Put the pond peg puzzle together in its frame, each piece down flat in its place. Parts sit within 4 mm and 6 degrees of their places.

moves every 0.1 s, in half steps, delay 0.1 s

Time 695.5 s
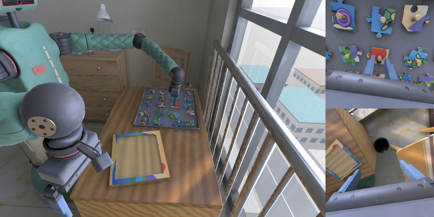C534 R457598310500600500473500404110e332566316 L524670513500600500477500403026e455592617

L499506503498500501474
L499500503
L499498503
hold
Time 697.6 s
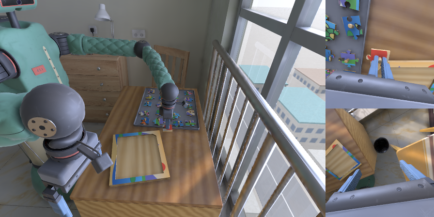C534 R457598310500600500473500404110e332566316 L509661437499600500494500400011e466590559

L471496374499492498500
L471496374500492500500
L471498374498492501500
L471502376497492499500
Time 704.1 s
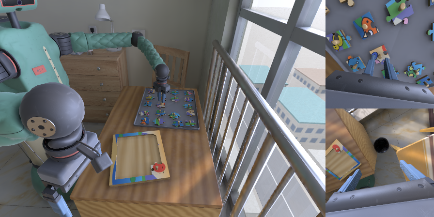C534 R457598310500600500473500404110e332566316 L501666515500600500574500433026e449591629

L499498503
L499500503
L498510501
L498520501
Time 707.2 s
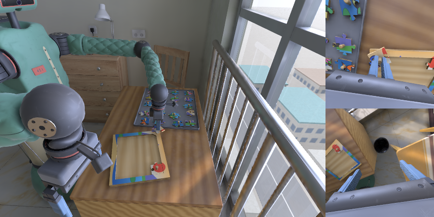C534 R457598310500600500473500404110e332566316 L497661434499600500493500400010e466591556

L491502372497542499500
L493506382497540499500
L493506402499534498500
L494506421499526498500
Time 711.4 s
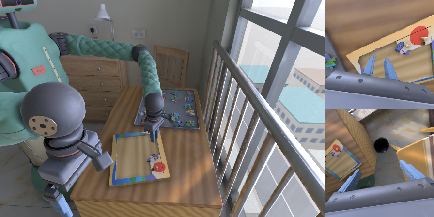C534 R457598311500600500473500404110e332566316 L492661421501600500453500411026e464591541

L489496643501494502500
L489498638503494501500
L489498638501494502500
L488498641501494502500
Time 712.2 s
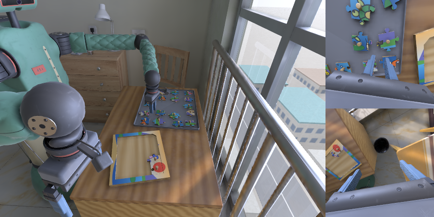C534 R457598311500600500473500404110e332565316 L488661481500600499462500408026e460589601

L490498640501494502500e453500614
L489498643501494502500
L489500643502494499500
L489500638502494499500
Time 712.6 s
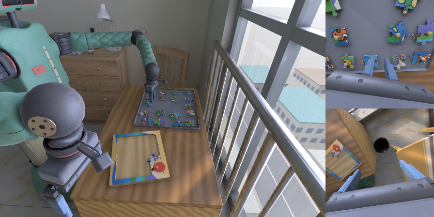C534 R457598311500600500473500404110e332566316 L485661510500600499466499406026e449588628

L489500643500492500500
L488504636501494502500e429500591
L488510636501494502500e426498584
L488514626500494500500e426502577
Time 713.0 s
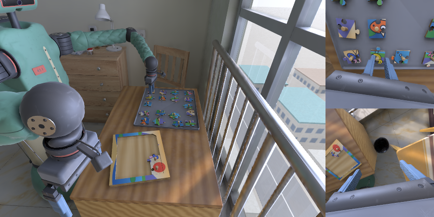C534 R457598311500600500473500404110e332566316 L483662540500600500470500404026e433588652

L491514611
L492516581500498500500
L497508546
L499504520503498501500
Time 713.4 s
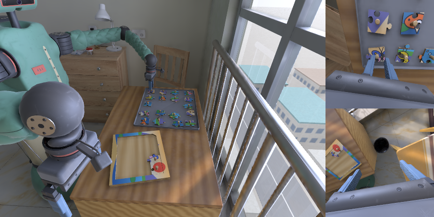C534 R457598311500600500473500404110e332566316 L481666561500600499473499404026e417589667

hold
hold
hold
hold
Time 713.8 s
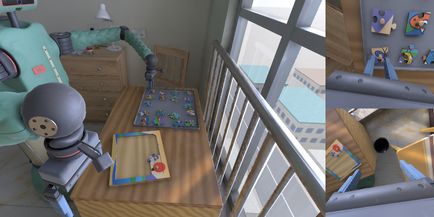C534 R457598311500600500473500404110e332566316 L481666562499600500474500403026e416589668

hold
hold
hold
L497498499
hold
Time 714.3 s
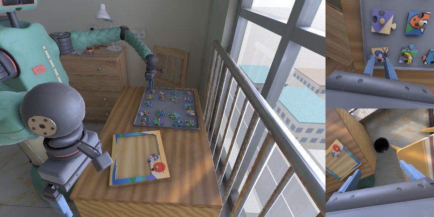C534 R457598311500600500473500404110e332566316 L481666562500600500474500403026e416589668

hold
hold
L498504501
L498514501
L498522501
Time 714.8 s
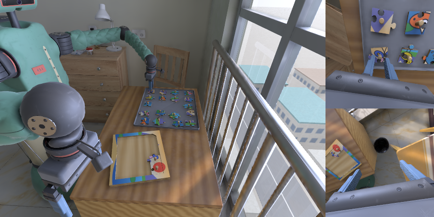C534 R457598311500600500473500404110e332566316 L481667562500600500474500403026e416589668

L498524501
L498518501
L498510501
L498504501499500498474
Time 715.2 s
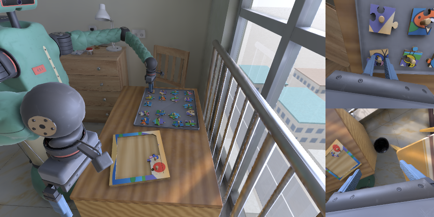C534 R457598311500600500473500404110e332566316 L481672562499600500474500404026e416591667

hold
hold
hold
hold
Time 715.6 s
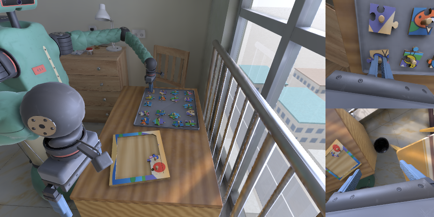C534 R457598311500600500473500404110e332566316 L481672562500600500474500404011e416591668

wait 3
L498476494
L499456481
L502446447500498500500
L507450411
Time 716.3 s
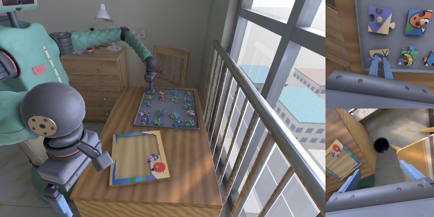C534 R457598311500600500473500404110e332566316 L481668560500600500474500403010e417590667

L508468382500498500500e590494412
L508482365500498500500e595498399
L507492361500496500500e595504388
L507496361e588510382
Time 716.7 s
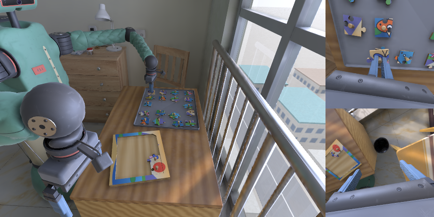C534 R457598310500600500473500404110e332565316 L483661537500600501475501403010e433589652

L508498365498498501500e581512379
L508494365497498499500e573508376
L508500365499496498500e567514372
L509496367e559510368
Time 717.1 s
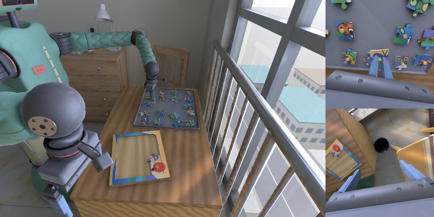C534 R457598310500600500473500404110e332566316 L485661506499600500478500403010e450590627

L508498365497498499500e552508367
L508496365497496499500
L509496367
L507496368500498500500
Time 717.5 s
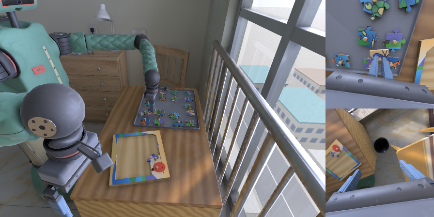C534 R457598310500600500473500404110e332566316 L487661477500600500480500402010e461590600

L508496365500498500500
L507496363499496498500
L509498367
L510498369497498499500
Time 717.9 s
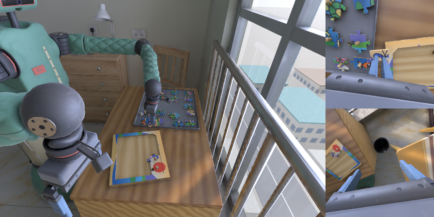C534 R457598310500600500473500404110e332566316 L489661447499600501483501402010e466592571

L509502371497496499500
L507506379
L506508396499498498500
L506508420
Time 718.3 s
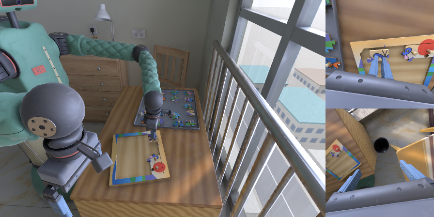C534 R457598310500600500473500404110e332565316 L491662419499600500485500401010e464594543

L504506455
L502502484
hold
hold
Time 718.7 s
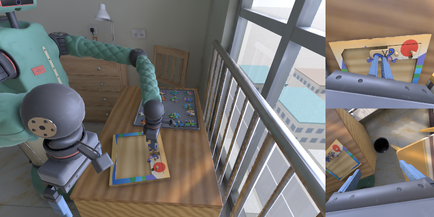C534 R457598310500600500473500404110e332565316 L492664407500600500485500401010e462595530

hold
hold
L498502501
L499512503500498500500
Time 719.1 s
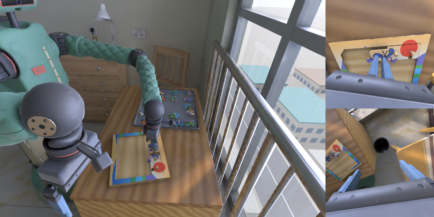C534 R457598310500600500473500404110e332565316 L492664407500600500485500401010e462595530

L499520503
L499518503
L499512503
hold
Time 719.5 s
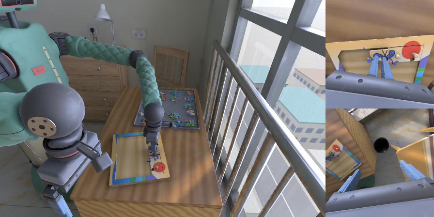C534 R457598310500600500473500404110e332565316 L492668407500600500486500401010e461597530

L499500503
hold
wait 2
L497498503500502500500
L497502503
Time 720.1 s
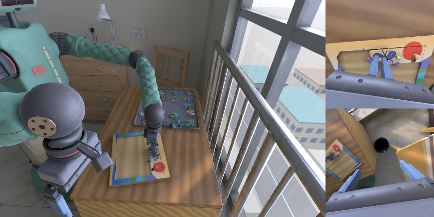C534 R457598310500600500473500404110e332565316 L492669407500600500486500401010e461598530

L499506503
L499508503
L499506503
L499504503
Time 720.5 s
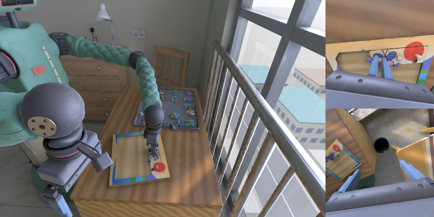C534 R457598310500600500473500404110e332565316 L492671407500600500485500401010e461599529

hold
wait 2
L501498502500500500516
hold
hold
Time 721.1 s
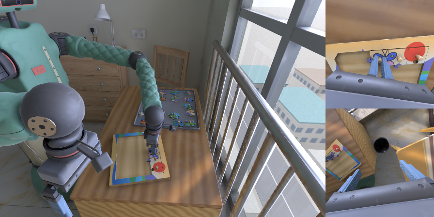C534 R457598310500600500473500404110e332565316 L492671407500600500485500401010e461599529

hold
L499494503
L497476503
L499456509
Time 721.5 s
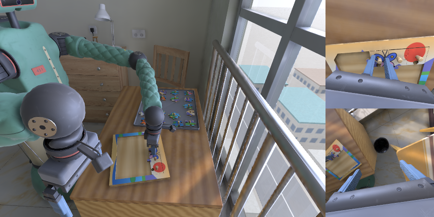C534 R457598310500600500473500404110e332565316 L493672407500600500485500401026e461599529

L500448532
L502454564
L507470598
L510484626
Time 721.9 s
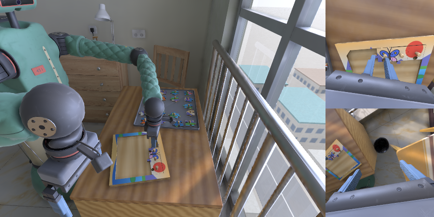C534 R457598310500600500473500404110e332565316 L493663414500600500485500401026e463594537

L511496640
L509498639
L509500641
L509500641
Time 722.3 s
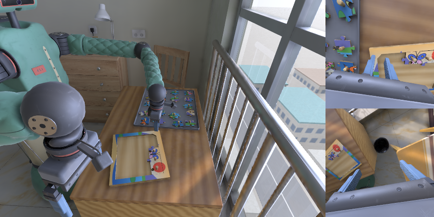C534 R457598311500600500473500404110e332565316 L495661441500600500485500401026e466593565

L510498643
L509498645
L510498643
L510498643e470498607
